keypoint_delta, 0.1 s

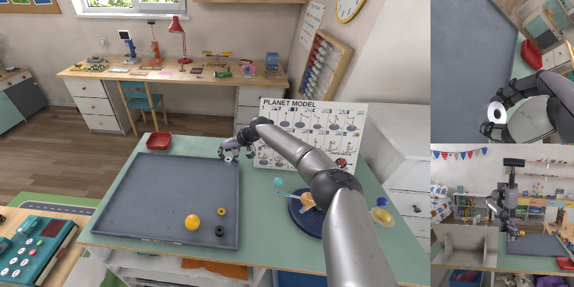R 50 538 522, 0 100 -1, -92 0 39, 22, tips 13 21 104, 20 56 105, 4 56 105, -8 36 47. Base. Head -8 41. Camera 1439, 0 66 75, 100 0 0

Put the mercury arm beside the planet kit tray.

R490551505486500509513500496t502522492i498488497m500488495r500500500 B500500500
